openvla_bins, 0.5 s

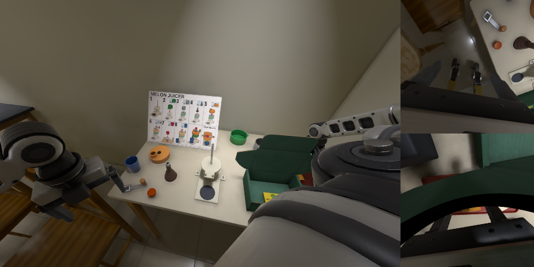R 451 146 626, 6 75 66, -100 0 10, 69. L -270 176 355, 0 77 64, 79 -40 47, 110. Base. Head -38 40. Camera 579, 0 -77 -64

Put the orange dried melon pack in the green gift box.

128 154 150 126 129 126 155 128 128 128 128 128 128 255 128 128 128 128 128
